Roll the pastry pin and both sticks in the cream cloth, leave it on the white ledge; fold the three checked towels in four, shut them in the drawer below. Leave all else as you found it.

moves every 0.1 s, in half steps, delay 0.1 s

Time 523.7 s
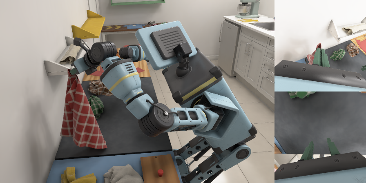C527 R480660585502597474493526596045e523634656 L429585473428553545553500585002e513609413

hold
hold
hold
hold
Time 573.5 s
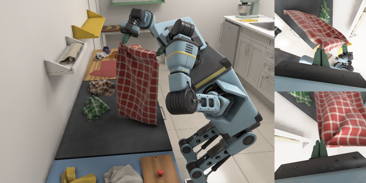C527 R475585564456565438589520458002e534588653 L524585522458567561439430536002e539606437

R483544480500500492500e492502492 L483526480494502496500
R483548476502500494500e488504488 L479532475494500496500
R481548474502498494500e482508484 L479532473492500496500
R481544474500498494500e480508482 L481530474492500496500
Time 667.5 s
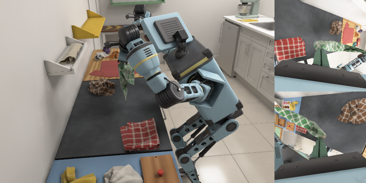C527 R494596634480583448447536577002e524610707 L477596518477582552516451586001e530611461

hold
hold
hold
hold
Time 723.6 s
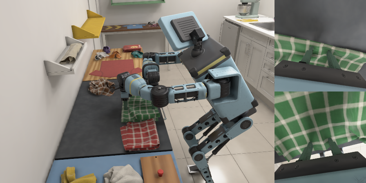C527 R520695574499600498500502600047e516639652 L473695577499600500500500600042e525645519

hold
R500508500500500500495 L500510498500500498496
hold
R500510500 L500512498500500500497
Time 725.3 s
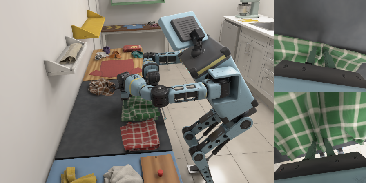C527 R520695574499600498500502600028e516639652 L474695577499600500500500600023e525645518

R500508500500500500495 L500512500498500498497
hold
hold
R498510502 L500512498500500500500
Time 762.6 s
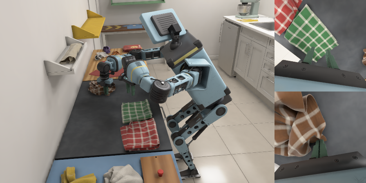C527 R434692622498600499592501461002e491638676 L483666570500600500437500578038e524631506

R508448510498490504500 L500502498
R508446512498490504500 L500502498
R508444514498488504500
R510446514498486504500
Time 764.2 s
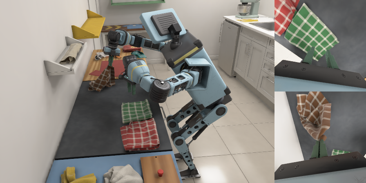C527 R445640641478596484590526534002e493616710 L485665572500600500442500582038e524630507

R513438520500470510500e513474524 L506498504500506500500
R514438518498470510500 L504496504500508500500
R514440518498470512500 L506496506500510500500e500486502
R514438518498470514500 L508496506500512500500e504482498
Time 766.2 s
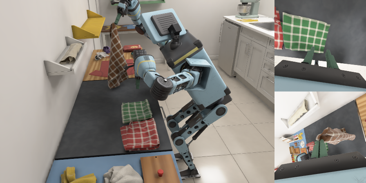C527 R460564654459574446484552584002e508589716 L495658580486598512503489599038e527627504

R510430498503478524500 L506492510508526514500
R508438500503478522500e525462479 L504492508508526516500
R504450500503476522500e522472487 L504494506510526516500
R504462498503478522500 L502496506510524514500
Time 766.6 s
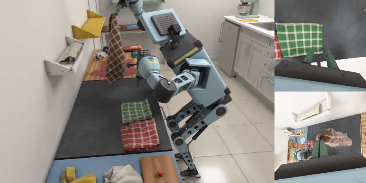C527 R462552654457569442464546581002e513581712 L496656582479596520522485596038e531629501

R502480498502488514500 L500496504506514508500
hold
R498500502500500502500 L500500500500502500500
hold
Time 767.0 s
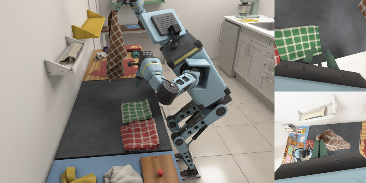C527 R462550654456567440456542579002e513581711 L496656582477594524529483594038e533630500

hold
hold
hold
hold
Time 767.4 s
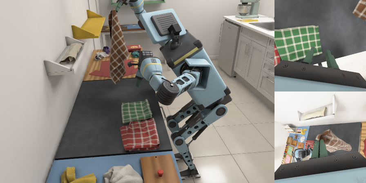C527 R462550654455567440456542579002e513581711 L496656582477594524529483594038e533630500

hold
hold
hold
hold
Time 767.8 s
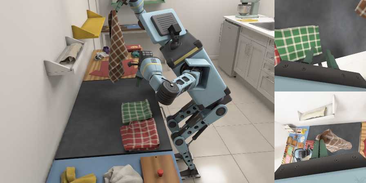C527 R462550654455567440456542579002e513581711 L496656582477594524529483594038e533630500

hold
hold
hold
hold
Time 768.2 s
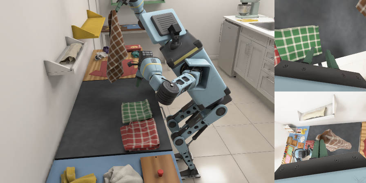C527 R462550654455567440456542579002e513581711 L496656582477594524529483594038e533630500

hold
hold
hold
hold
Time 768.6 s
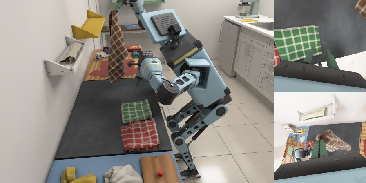C527 R462550654455567440456542579002e513581711 L496656582477594524529483594038e533630500

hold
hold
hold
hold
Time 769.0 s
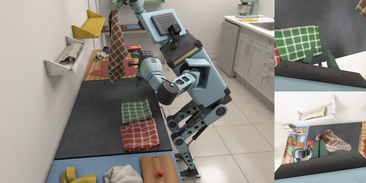C527 R462550654455567440456542579002e513581711 L496656582477594524529483594038e533630500

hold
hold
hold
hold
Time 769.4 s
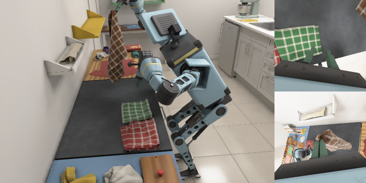C527 R462550654455567440456542579002e513581711 L496656582477594524529483594038e533630500

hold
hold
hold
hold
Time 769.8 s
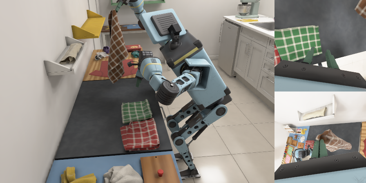C527 R462550654455567440456542579002e513581711 L496656582477594524529483594038e533630500

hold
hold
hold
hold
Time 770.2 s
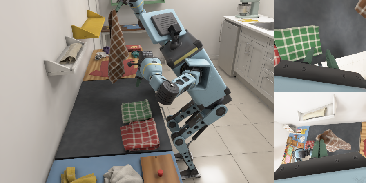C527 R462550654456567440456542579002e513581711 L496656582477594524529483594038e533630500

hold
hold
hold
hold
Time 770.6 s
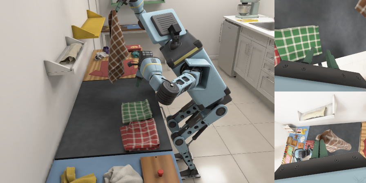C527 R462550654455567440456542579002e513581711 L496656582477594524529483594038e533630500

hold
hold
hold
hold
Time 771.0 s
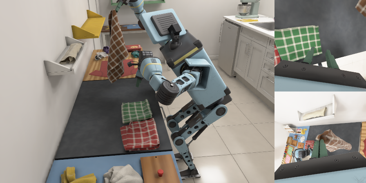C527 R462550654455567440456542579002e513581711 L496656582477594524529483594038e533630500

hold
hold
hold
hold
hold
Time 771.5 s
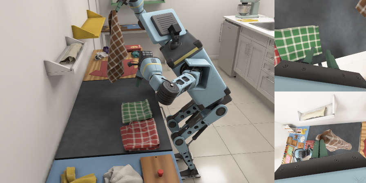C527 R462550654455567440456542579002e513581711 L496656582477594524529483594038e533630500

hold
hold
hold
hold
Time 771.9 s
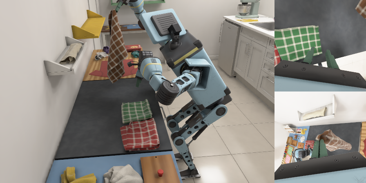C527 R462550654455567440456542579002e513581711 L496656582477594524529483594038e533630500

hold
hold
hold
R508514492502500498500 L494506510500486496500
R516530486502498496500 L486512520500474490500e471492523
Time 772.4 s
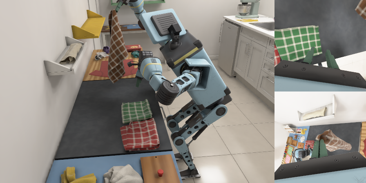C527 R462550653456567440456542580002e513581712 L495656583477594524528483595038e532629500

R516542486502498496500 L479516527502472488500
R514544488504500496500 L475516531502472488500
R506540496504500496500 L475516531502470488500
R498536506504500496500 L477514529504470490500
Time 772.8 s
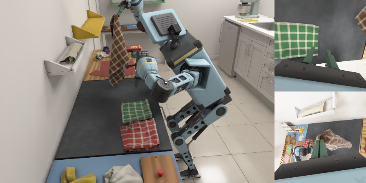C527 R466559650458570442457541581002e509587716 L491659589481596520505480598038e523629508

R490534520504500496500 L477512527504472492500
R483534530504498496500 L475512527504472492500
R479534535506498496500 L475512527504472490500
R479534535506500496500 L477510527504472490500e477494527
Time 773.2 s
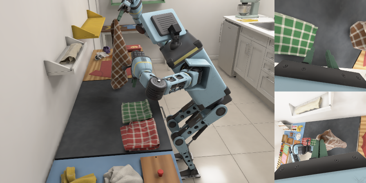C527 R463567655460573444458540582002e507592721 L486662595483597519481478596038e517629514

R481532534504500496500 L477510527504474492500
R481534532504500498500 L475510527504476494500
R479538531504500498500 L475512529502476496500
R477542531504500496500 L473512531502478496500
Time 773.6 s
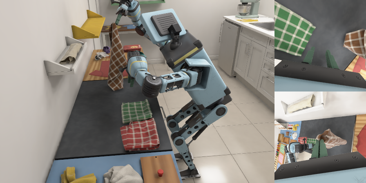C527 R459575663462575447459538583002e506598726 L480664601486597518461477589038e512629520

R479544531504500496500e501522528 L473512531504478494500
R479544531504500498500e501524528 L473512531504478494500
R479540531504500498500 L475512529502478494500
R479538529504500496500 L477512529502478494500
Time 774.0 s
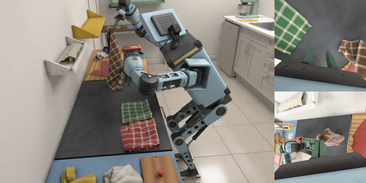C527 R453585671463578449460536584002e506603731 L474667609487598518443478580038e508630528

R483536526504500496500 L479510525502476496500
R485532524504500498500 L481508522502476496500
R490524518504500498500 L486506518504478494500
R492516512504500498500 L492504512504480494500
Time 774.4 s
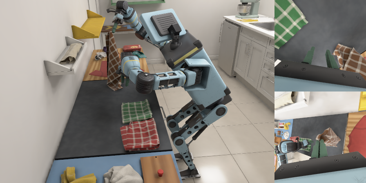C527 R450592675465580451461535585002e506607734 L470669614488598517431479569038e505630534

R496508506 L496502504502488498500
L498500502500496500500
R500500500 L500500500
hold
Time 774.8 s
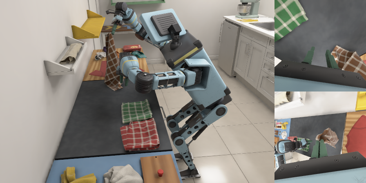C527 R450593676466581453461534586002e506608734 L469670615488598517425480563038e504631534

hold
hold
hold
hold
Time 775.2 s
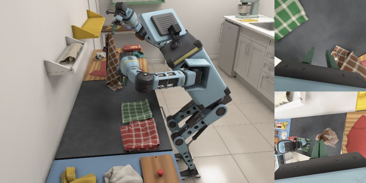C527 R449593676465581453461534586002e506608734 L469670615488598517425480563038e504631534

hold
hold
hold
hold
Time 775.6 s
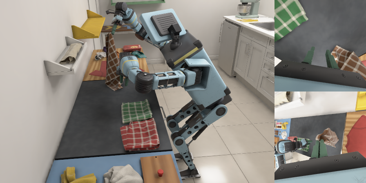C527 R449593676465581453461534586002e506608734 L469670615488598517425480563038e504631534

hold
hold
hold
hold
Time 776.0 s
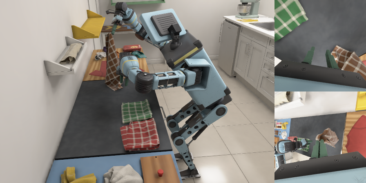C527 R449593676465581453461534586002e506608734 L469670615488598517425480563038e504631534

hold
hold
hold
hold
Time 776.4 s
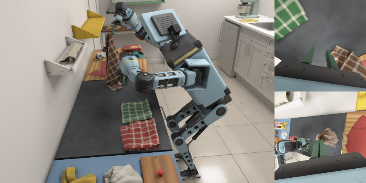C527 R449593676465581453461534586002e506608734 L469670615488598517425480563038e504631534

L496500508502486498500
L492502516504472496500
L490504520506468494500
L487504524506468494500
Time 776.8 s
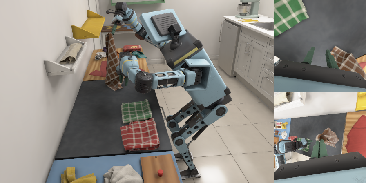C527 R449593676465581453461534586002e506608734 L468670617488598518417480552038e503631537

L485504528504466494500
L483506530504466494500
L481508532506468494500e491496528
L481510534506468494500
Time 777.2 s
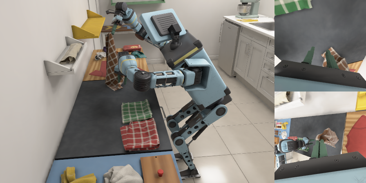C527 R449593676465581453461534586002e506608734 L465671624488598518406483529038e501631543

L479510533506468496500
L479512533506468496500
L481512534506468494500
L483514532504468494500
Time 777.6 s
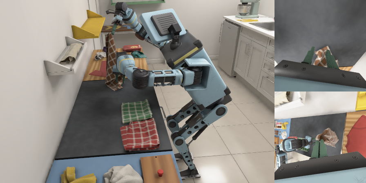C527 R449593676465581453461534586002e506608734 L460674631488597520401487503038e499632551

L483516530504468496500
L481516530506468496500
L481522532506468494500
L481530532504468494500
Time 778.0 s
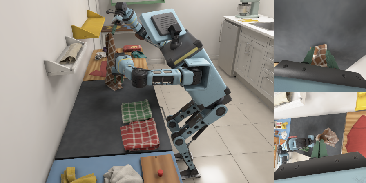C527 R449593676465581453461534586002e506608734 L456677638487597520403491478038e498634558

L481538532504468494500
L483540528504468494500
L488538520504468494500
L492534512504472494500
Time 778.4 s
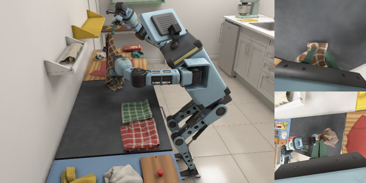C527 R449593676465581453461534586002e506608734 L453685645487597520411497455038e497638566

L496530506504484498500
L500528502
L500524500500500500500
L500516500
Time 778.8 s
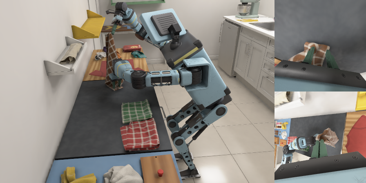C527 R449593676465581453461534586002e506608734 L452692646487597520416500446038e497642567

L500508500
hold
hold
hold
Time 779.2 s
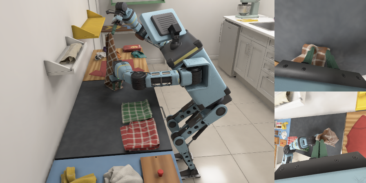C527 R449593676465581453461534586002e506608734 L452694646487597520416500446038e497642567

hold
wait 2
L500502500
L500504502
L500508502
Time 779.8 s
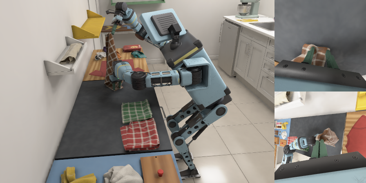C527 R449593676465581453461534586002e506608734 L452694646487597520416500446038e497642567

L500508502
L500510500
hold
L500508500
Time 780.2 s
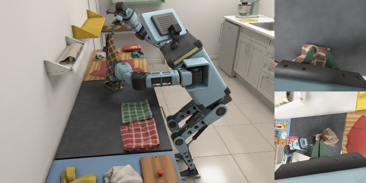C527 R450593676465581453461534586002e506608734 L452694646487597521416500446038e497643567

hold
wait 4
L500508500500500500495
hold
L500510500
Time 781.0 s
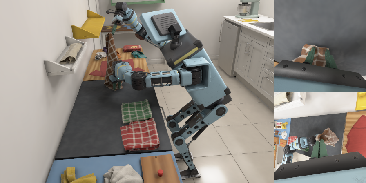C527 R450593676465581453461534586002e506608734 L452694646487597521416500446033e497643567

hold
L500510500498500500495
hold
hold
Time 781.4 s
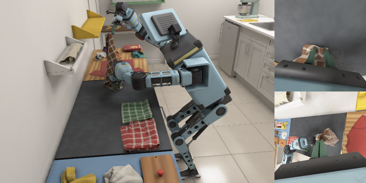C527 R450593676465581453461534586002e506608734 L452694646487597520416500446028e497643567

hold
L498508500500500500495
hold
hold
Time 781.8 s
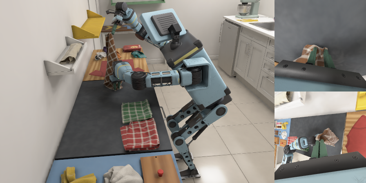C527 R450593676465581453461534586002e506608734 L452694646487597520416500446023e497643567

L500510498
L500510498500500500496
hold
L498510500498500498497
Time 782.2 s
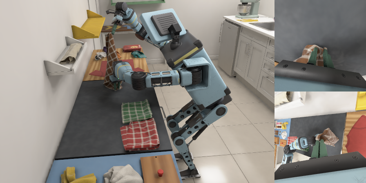C527 R450593676465581453461534586002e506608734 L452694646486597521416500446020e497643567

hold
L500510500500500500500
hold
L500508500500500500497
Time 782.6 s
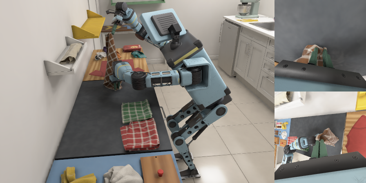C527 R450593676465581453461534586002e506608734 L452694646487597520416500446017e497643567

hold
L500510500
hold
L500510500500500500495
hold
